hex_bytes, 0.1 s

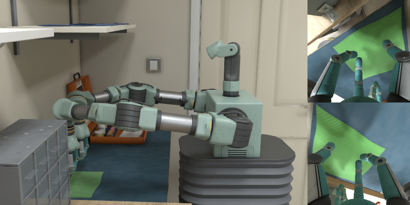R -309 562 1521, 0 100 0, 100 0 -6, 47, tips 0 -71 147, 10 6 147, -10 5 146. L -320 561 1364, 0 100 0, -100 0 6, 47, tips 0 70 147, 10 -6 147, -10 -5 147. Base. Camera 643, 0 21 98, 100 0 0

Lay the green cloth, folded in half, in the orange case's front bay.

800802852800800800AB780080080080080080080080080080080084F800800800AB8800800800800800800800800800800800800
